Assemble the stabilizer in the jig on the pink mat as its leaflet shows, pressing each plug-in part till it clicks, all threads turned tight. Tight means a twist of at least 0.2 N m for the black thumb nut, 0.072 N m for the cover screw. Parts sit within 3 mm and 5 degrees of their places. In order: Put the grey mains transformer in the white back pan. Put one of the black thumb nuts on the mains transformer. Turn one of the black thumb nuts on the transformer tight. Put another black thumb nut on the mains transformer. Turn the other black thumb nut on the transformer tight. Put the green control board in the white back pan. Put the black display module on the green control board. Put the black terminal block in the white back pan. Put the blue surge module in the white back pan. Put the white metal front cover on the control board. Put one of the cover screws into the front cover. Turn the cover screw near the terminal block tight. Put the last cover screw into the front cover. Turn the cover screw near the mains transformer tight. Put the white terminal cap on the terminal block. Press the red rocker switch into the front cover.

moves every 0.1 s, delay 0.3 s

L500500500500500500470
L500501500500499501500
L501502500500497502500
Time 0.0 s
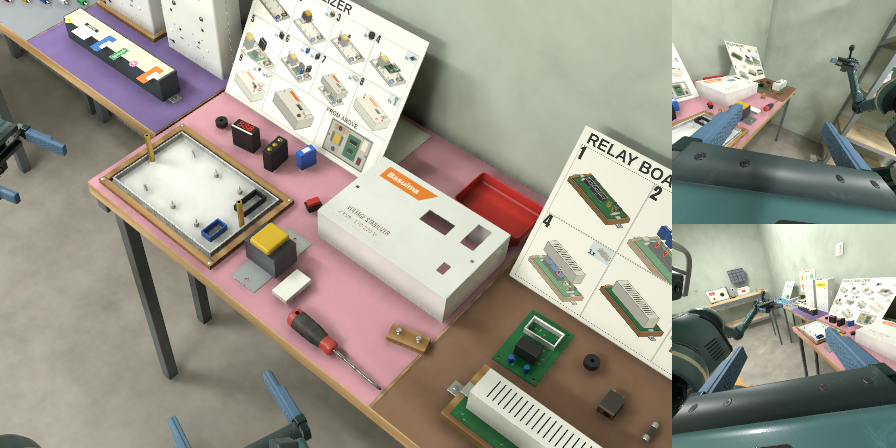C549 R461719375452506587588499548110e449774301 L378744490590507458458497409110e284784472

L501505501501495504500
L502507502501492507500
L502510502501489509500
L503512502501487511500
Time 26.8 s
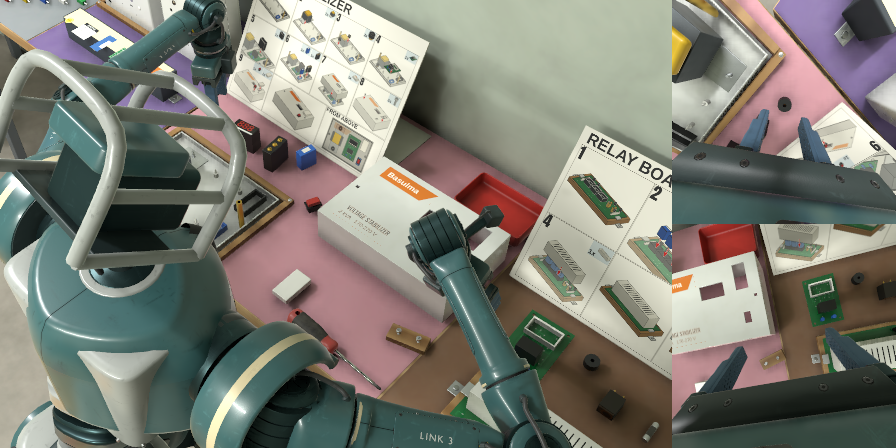C549 R544761448528591531574500432110e553737364 L436786581500600500522500598042e387740525

L500519500
L500516500
L500513500
L500508500
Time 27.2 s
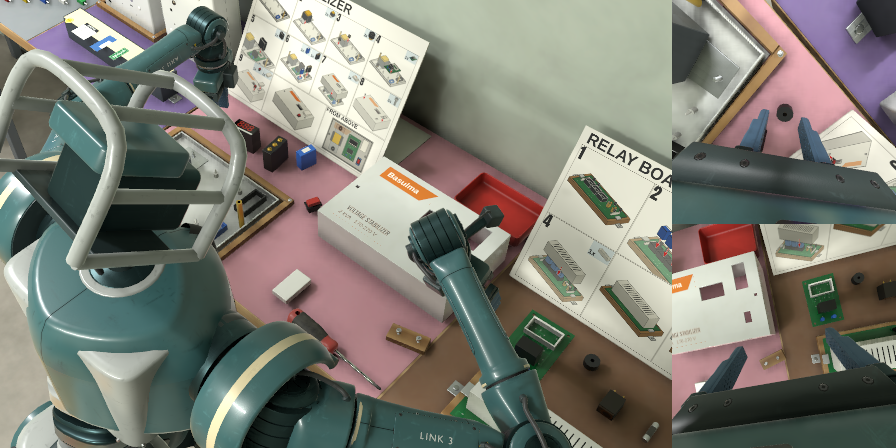C549 R544761448528591531574500432110e553737364 L436795581500600500522500598042e387743524

L501505501
hold
L500500500
hold
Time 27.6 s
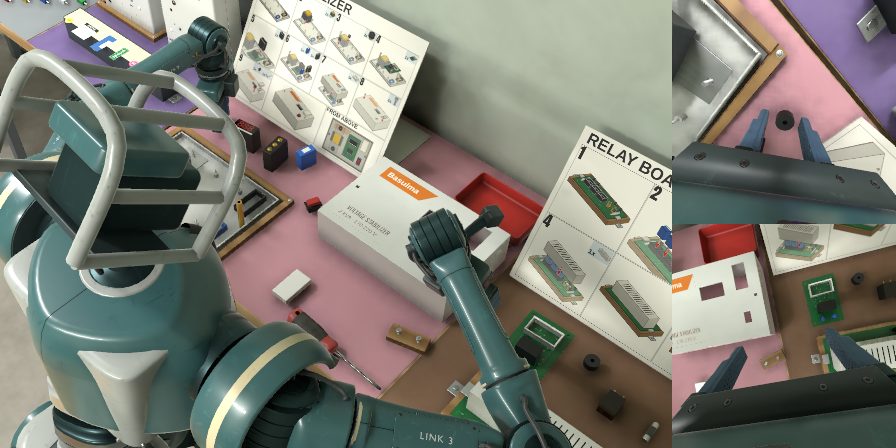C549 R544761448528591531574500432110e553737364 L436800581500600500522500597042e388745524

L500500500500500500460
L500500500500500500460
L500500500500500499463
hold
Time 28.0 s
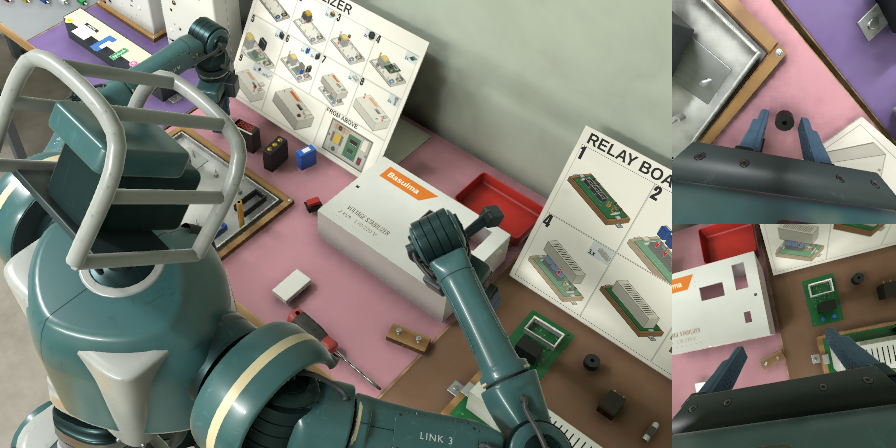C549 R544761448528591531574500432110e553737364 L436800581500600500522500597041e388746524

hold
hold
hold
hold
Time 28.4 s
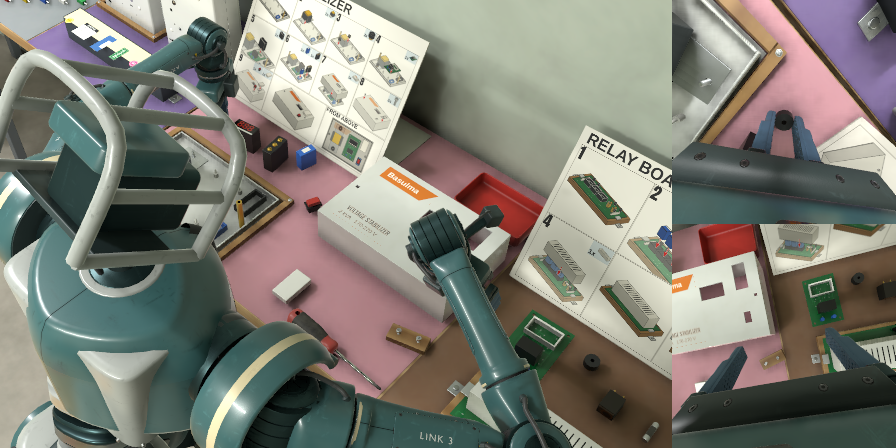C549 R544761448528591531574500432110e553737364 L436800581501600500522500597024e388746524

L500495500
L500488500
L500477500
L500468499
L498461497500498501500
L495459493500496501500
L491468483500491500500
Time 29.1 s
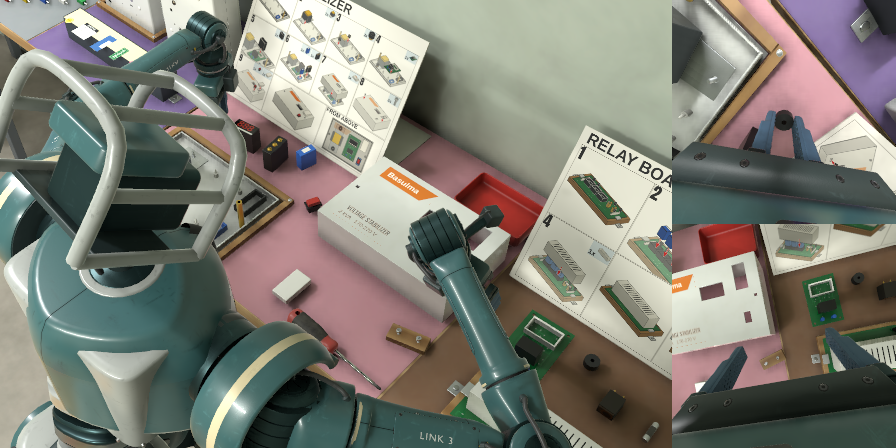C549 R544761448528591531574500432110e553737364 L436795581501600500522500597024e387744524

L485480473499485500500
L480491464499479500500
L478500460499477500500
L480512464499480500500
